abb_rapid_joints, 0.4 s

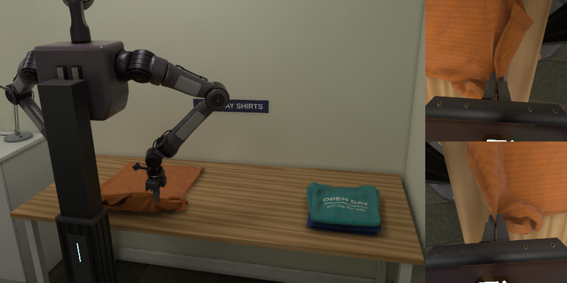R joints 47 55 -134 116 5 -48 -160, 165 -185 97, 17 10 -98, 99 0 17, 3. L joints 47 53 -134 116 4 -49 -158, 166 174 98, 17 -10 -98, -99 0 -17, 3. Torso joints 943. Base. Camera -1365 -912 938, 90 27 -33, 27 -96 -5
T_ROB_R: MoveAbsJ [47.0,54.8,-133.9,116.1,4.9,-47.9,-160.3], vmax, fine, tool0;
T_ROB_R: g_MoveTo 2.5;
T_ROB_L: MoveAbsJ [47.4,52.5,-133.8,116.0,3.6,-49.5,-158.1], vmax, fine, tool0;
T_ROB_L: g_MoveTo 2.7;
Set_torso [943.1];
Set_base [0.0,0.0,0.0];

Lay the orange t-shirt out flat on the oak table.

T_ROB_R: MoveAbsJ [43.4,52.2,-139.3,111.9,19.1,-46.2,-167.5], vmax, fine, tool0;
T_ROB_R: g_MoveTo 0.0;
T_ROB_L: MoveAbsJ [44.0,49.7,-139.8,111.8,18.4,-47.8,-165.0], vmax, fine, tool0;
Set_base [0.1,-0.2,0.0];
